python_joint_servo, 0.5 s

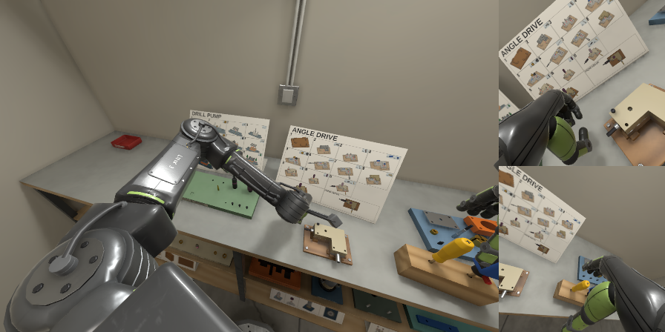R joints 92 52 -64 121 -109 98 -117, 457 -193 314, 0 0 -100, 100 0 0, 96, tips 15 -12 123, 21 106 124, 4 106 125, -13 107 122, -28 104 102. L joints 91 33 -115 117 33 -73 111, 485 97 74, 11 -6 -99, -99 -13 -11, 7, tips 17 -31 106, 18 -63 108, 7 -43 74, -10 -40 66, -21 -39 59. Torso joints 458. Base. Head 36 40. Camera 93 48 596, 62 45 -64, 58 -81 0
right.servo_j([1.602, 0.901, -1.112, 2.106, -1.911, 1.716, -2.048])
right.gripper.move(0.096)
right.move_thumb(0.015, -0.012, 0.123)
right.move_index(0.021, 0.106, 0.124)
right.move_middle(0.004, 0.106, 0.125)
right.move_ring(-0.013, 0.107, 0.122)
right.move_little(-0.028, 0.104, 0.102)
left.servo_j([1.588, 0.578, -2.015, 2.041, 0.575, -1.273, 1.934])
left.gripper.move(0.007)
left.move_thumb(0.017, -0.031, 0.106)
left.move_index(0.018, -0.063, 0.108)
left.move_middle(0.007, -0.043, 0.074)
left.move_ring(-0.010, -0.040, 0.066)
left.move_little(-0.021, -0.039, 0.059)
torso.move(0.458)
base.move(0.000, 0.000, 0.000)
head.move(0.620, 0.697)

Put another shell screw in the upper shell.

right.servo_j([1.600, 0.901, -1.113, 2.106, -1.913, 1.715, -2.048])
left.servo_j([1.570, 0.791, -2.036, 2.177, 0.641, -1.598, 2.217])
left.move_middle(0.006, -0.043, 0.074)
torso.move(0.459)
head.move(0.622, 0.697)
